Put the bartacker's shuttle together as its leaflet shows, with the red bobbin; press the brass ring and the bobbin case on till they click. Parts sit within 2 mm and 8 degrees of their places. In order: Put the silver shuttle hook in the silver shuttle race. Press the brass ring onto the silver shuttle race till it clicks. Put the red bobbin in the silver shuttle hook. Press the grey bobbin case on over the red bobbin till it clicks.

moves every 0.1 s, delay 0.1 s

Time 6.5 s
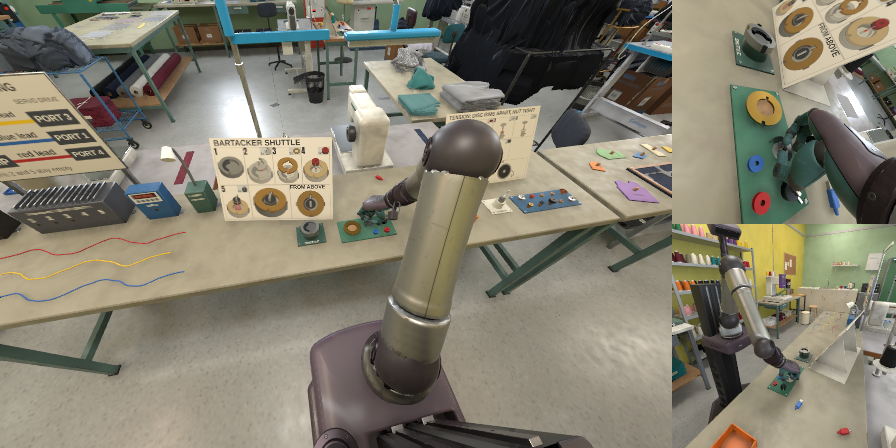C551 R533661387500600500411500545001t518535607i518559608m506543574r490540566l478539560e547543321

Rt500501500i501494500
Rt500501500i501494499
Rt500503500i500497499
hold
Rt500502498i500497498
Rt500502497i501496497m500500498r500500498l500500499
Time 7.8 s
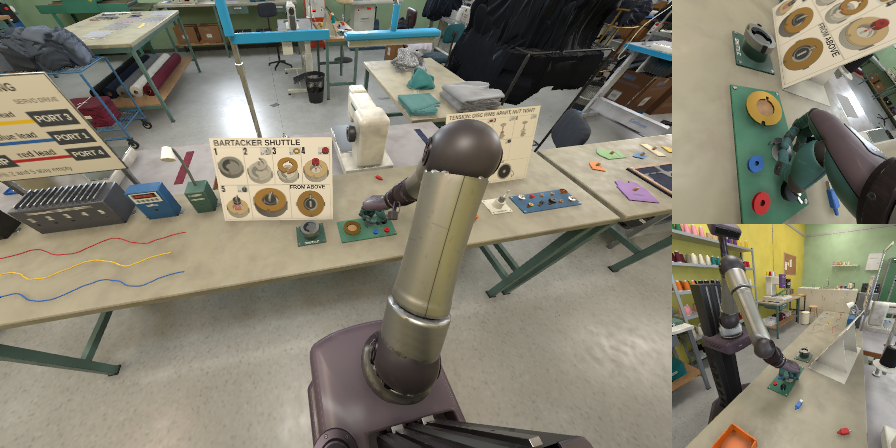C551 R533661387500600500411500545000t517536606i519551608m506544570r490541562l479540556e547543321

Rt501509496i502492495
Rt501510495l500500499
Rt501511495i502491494m500500499r500501499
hold
Rt501512494i502490493m500500499r500501499l500501499
hold
Rt502513493i503488492m500501498r500500499l500501499
hold
Rt502514492i503487491r500500499l500500499
hold
Rt502515491i503486490m500500499r499501498
R500499499
R500496499t502516490i503485489m500500499l501501499
R499492499500501500500
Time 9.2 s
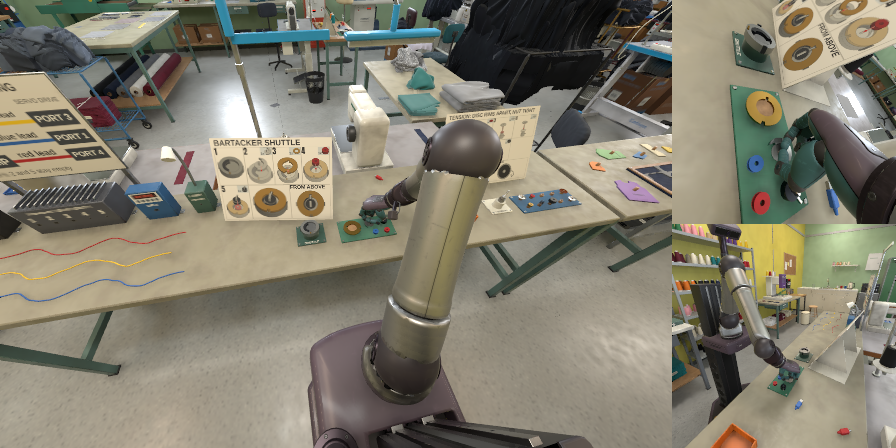C551 R533661387500600500411500545000t517537607i519551608m506545565r490542557l478541553e547543321

R497486498500507500500t502518489i503484488m500500499
R492480497500514499500
R483474496499525499500
R473471493497534498500i504484487m500500499r500501499l500500499
R464471491496539498500
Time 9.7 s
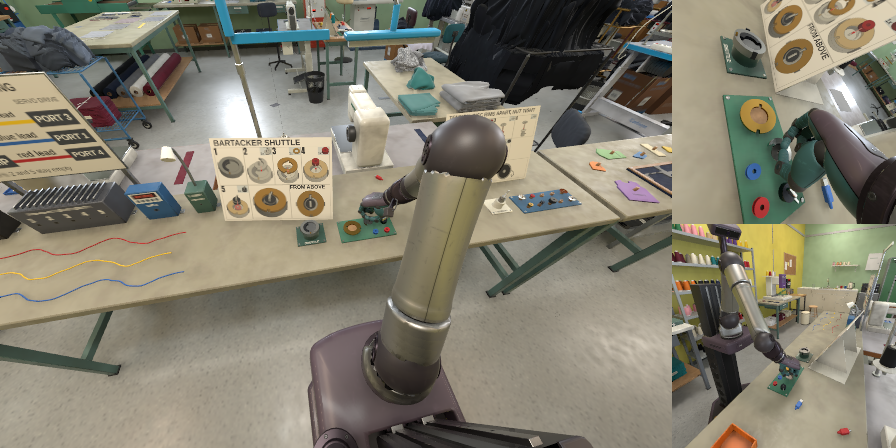C551 R531656387501600499417501556000t517537607i520551609m507545564r490543557l478542552e544539316

R460474490496542498500
R460479490497540499500
R462483490497537499500
R464486491497534500500
R465488491498532500500
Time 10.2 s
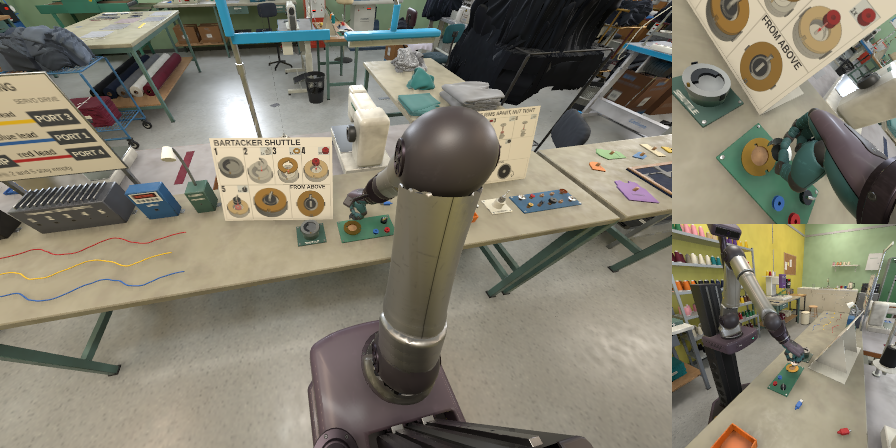C551 R517647383501600493456507590000t517537607i519551609m507545563r490543556l478542551e529531302

R465490492498532501500e449500475
R464491491498532501500e446504475
R463492491497533501500t503516490i504485489r500500499e443508474
R461493491497535501500t502514491i503487490e440512473
R459494490497538501500t502515490i503486489
